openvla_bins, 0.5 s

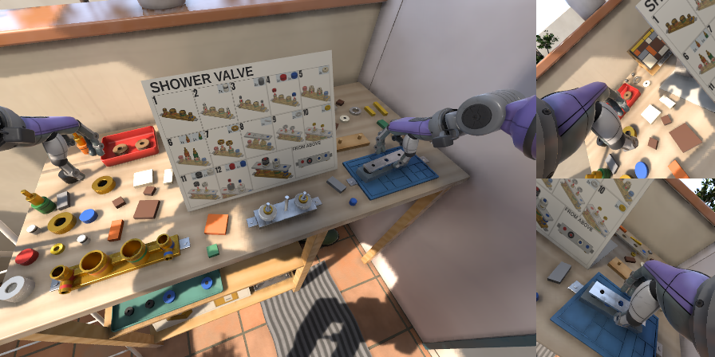R 318 -60 586, 0 62 78, -43 -71 56, 43, tips 15 17 125, 23 75 126, 6 76 126, -10 40 66. L -378 -35 467, 0 62 78, 1 78 -62, 52, tips 15 -13 124, 23 -80 125, 6 -80 126, -10 -40 66. Base. Head 0 52. Camera 488, 0 -62 -78

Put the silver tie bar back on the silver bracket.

128 134 135 128 128 128 98 128 129 128 128 128 127 128 127 128 128 129 128 128 128 128 128 128 128 139 128 128 128 128 128 128 128 128 128 128 128 128 128 128 128 128 128
